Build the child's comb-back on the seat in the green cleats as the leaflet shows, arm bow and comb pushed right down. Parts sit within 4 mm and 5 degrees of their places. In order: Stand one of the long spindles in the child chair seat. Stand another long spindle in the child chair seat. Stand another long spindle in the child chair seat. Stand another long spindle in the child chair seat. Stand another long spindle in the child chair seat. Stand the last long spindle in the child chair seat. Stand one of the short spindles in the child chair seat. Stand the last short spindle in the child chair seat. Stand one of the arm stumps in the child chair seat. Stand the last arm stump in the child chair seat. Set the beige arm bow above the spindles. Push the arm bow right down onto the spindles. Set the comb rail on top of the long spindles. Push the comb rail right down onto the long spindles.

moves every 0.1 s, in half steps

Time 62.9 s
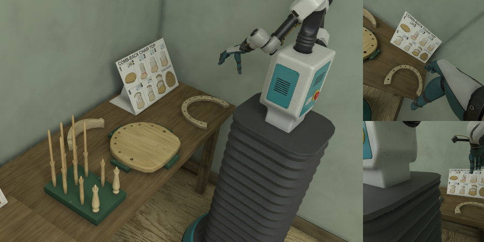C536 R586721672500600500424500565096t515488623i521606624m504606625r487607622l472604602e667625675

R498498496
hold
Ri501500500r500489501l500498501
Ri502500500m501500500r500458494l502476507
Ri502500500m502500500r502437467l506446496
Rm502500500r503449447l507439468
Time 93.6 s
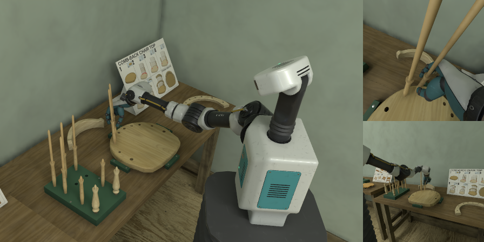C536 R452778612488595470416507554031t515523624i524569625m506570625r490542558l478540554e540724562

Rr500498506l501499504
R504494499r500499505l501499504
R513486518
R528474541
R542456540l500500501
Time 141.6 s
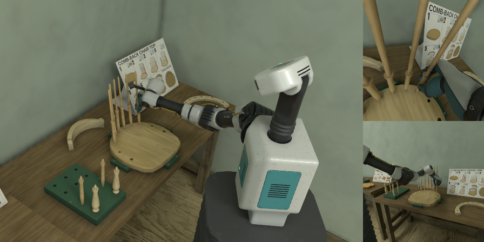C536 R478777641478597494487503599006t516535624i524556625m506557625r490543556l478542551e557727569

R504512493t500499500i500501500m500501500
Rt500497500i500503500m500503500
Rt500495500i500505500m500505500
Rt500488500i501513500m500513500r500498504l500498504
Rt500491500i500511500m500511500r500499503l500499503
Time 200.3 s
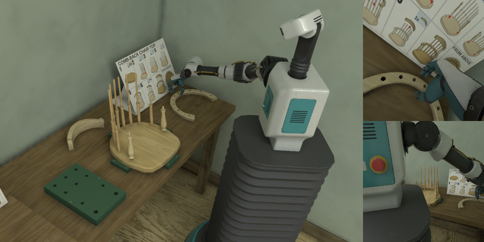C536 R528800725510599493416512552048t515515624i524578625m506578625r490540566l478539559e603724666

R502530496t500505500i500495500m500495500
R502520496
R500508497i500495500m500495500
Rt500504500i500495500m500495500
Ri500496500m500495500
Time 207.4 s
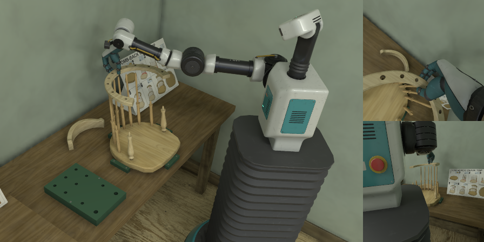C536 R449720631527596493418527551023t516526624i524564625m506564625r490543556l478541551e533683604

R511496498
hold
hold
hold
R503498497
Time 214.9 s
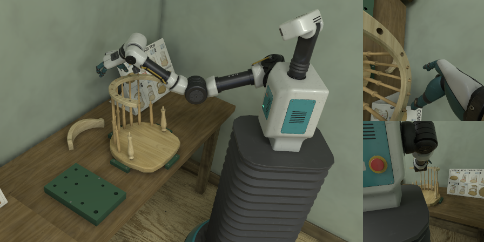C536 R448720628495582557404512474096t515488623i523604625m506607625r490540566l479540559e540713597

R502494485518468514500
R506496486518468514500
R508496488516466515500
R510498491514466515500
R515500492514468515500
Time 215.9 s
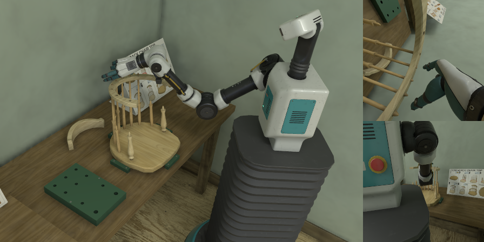C536 R452720625441558556431500427096t515488623i523604625m506607625r490540566l479540559e557737605

R538514509506466519500
R532510506505474514500
R518504502502486509500
R506498497
hold
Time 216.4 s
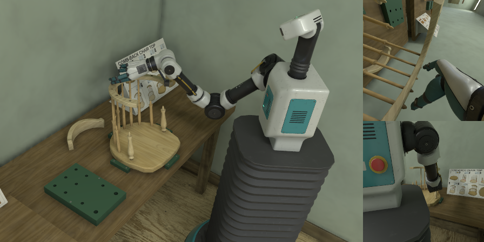C536 R457723626426550546445497416096t515488623i523604625m506607625r490540566l479540559e567744616

hold
hold
hold
hold
R501496499
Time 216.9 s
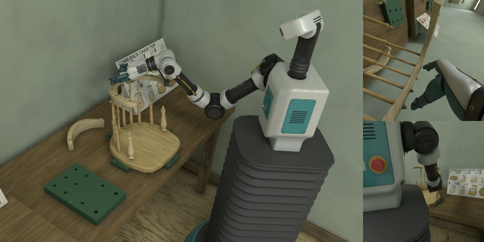C536 R457723626427550546445497416096t515488623i523604625m506607625r490540566l479540559e567744616

hold
hold
R501496499
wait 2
Rt500497499i500506497m500501499r500500501
Rt500489495i499515493m500508496r499502515l500499507
Rt500482489i498521487m499517489r496523541l499505528
Rt501481486i498521485m498518487r494563545l494538545
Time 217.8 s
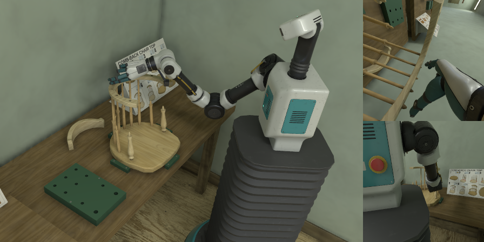C536 R457723626427550546445497416096t515474616i522619617m506618618r488550597l478539579e567743616

Rt500486488i499514488r496580524l491579522
Rt498493493i499508492m499509492r499566498l492575498
Rr503533489l496544482
Rt500499499r502513493l500514489
R504498499t501504504i500496504m500496504r502500501l500503497
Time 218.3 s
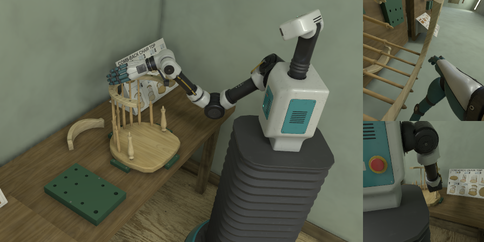C536 R457723626427550546445497416096t514464607i521630607m504630608r487629606l470622587e567743616

R514506498t501507505i500495503m500497501l500501499
R523516498t501503502i500496503m500496503
R521522497t500509505i500494503m500497501
R510522496t501521510i500488506m500493503
R497522494t500501500i500500501m500501500
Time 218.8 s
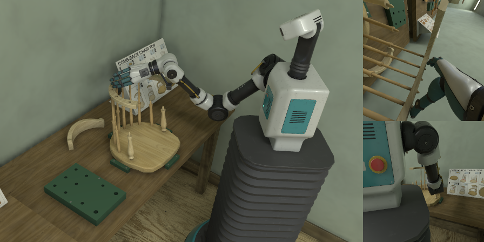C536 R460727626426550546445496416096t514480616i520619614m504622612r488626609l470622587e571746617

R492522494t500506504i501497502m500498501
R493528493500498497500
R497534494t502504503
R502544496t504502501
R501550499t505498500i504499501m500501501
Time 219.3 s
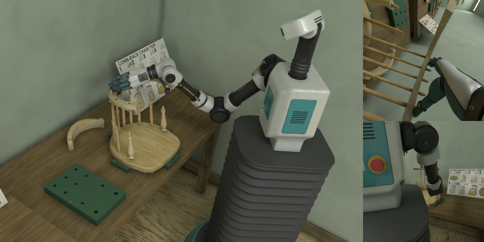C536 R459733625426549545446496416096t509479616i516621613m504622613r488626609l470622587e573748615

R501554499t506496499i504501500m500502500
R501556499t506495498i505502500
R503556497t507495497
R503554497500498497500t508495498i505502500m501501500
R503556497t508496498
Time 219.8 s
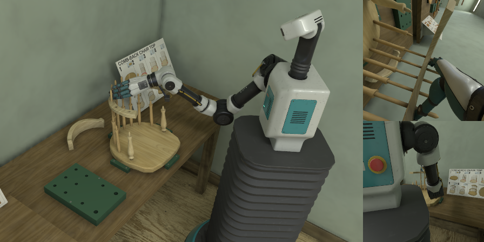C536 R460743625425549545447495416096t507473613i516623612m504625613r488626609l470622587e577751615

R503554497i505501500
R503552497t508498499
R503550497
R503548497502500496500i506501500
R503544497t508498500
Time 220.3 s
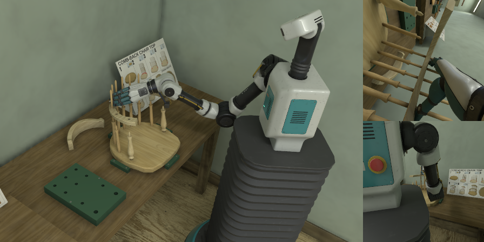C536 R460751624425549545447496415096t507471612i516624611m504625613r488626609l470622587e581753614

R501534499m500500499
Rt508498499
hold
hold
Rt507500500
Rt506501501i505499501m501500501
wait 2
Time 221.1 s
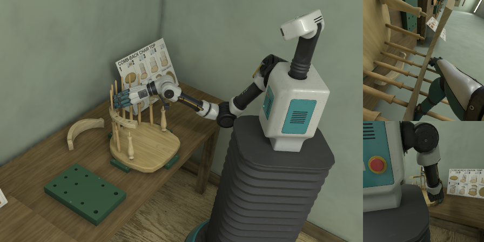C536 R460753625425549545447496415096t508470611i516625611m503625612r488626609l470622587e581753614

Rt506502501
Rt506501501
R499516499
R497520500501498499500t506502502i505498502m500499500
R497524500
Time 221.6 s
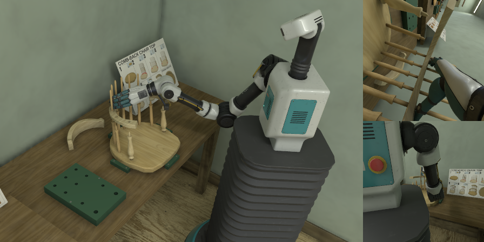C536 R460754625425549544448496415096t509471612i516625610m503625613r488626609l470622587e581753614

R496524501
R496524501t506500501
R494524500i505498501
Rt506499500i505499501
R499516499m501501500
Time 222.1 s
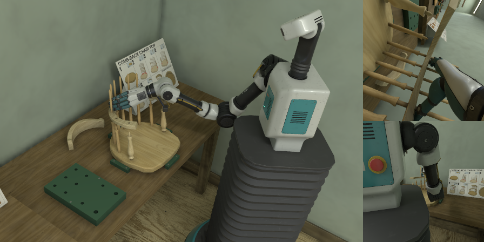C536 R459757625425549544448496415096t508469611i516626610m503625613r488626609l470622587e581753614

hold
Rt507500500
hold
R500516500t506499500
R500522500t506500501
R499526501t506502502i505498502m500499500
R497530500
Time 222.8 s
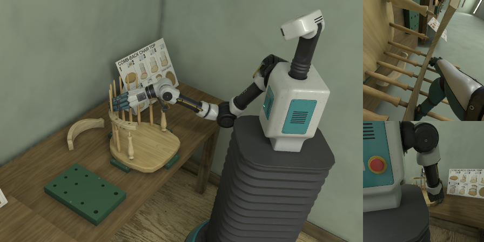C536 R458758625425549544448496415096t508469611i516626610m503625613r488626609l470622587e581753614

R497530500t507501501
R499532499i505498502m501500500
R501534499
R503536497t507500501
R503532497
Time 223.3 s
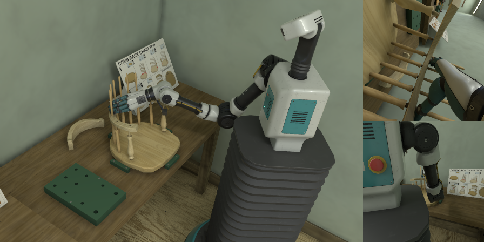C536 R458762625424549544448495415096t508469611i515626610m503625612r488626609l470622587e582753614

hold
R501524499
hold
Rm501501500
hold
R501522499503502494500i507499502
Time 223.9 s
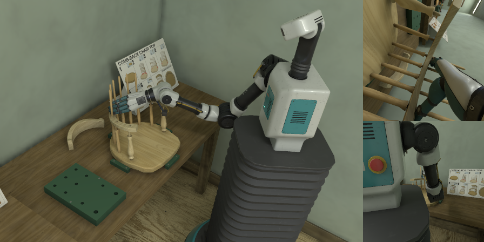C536 R458763625424549544448495415096t508468611i514626610m502626612r488626609l470622587e582753613

R500526500503506494500
R500530500502508493500t507500500
R500530500t508500500
hold
R500528500503502494500
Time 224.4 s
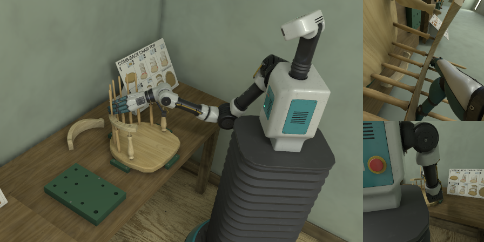C536 R458763625426549546445495417096t505469610i513628609m502626612r488626609l470622587e582754612

hold
hold
R504532499503506494500
R504538499503508494500
R503538497502508493500
